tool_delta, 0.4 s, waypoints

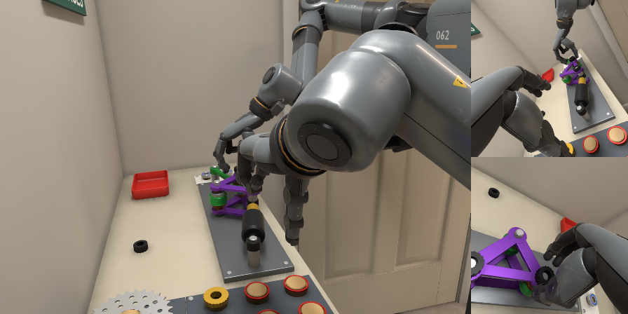R -8 287 801, 0 100 0, -99 0 14, 44, tips 20 16 124, 26 76 125, 6 76 125, -13 40 67. L 37 205 425, -12 94 31, 35 34 -87, 96, tips 17 13 122, 29 -106 123, 6 -107 125, -13 -40 67. Base. Camera 395, -2 31 95, 100 5 0

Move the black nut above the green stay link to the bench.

R501498500500500500499t497501500i500501500m500500501r500500500 L499501500t500500500r500500500 B500500499
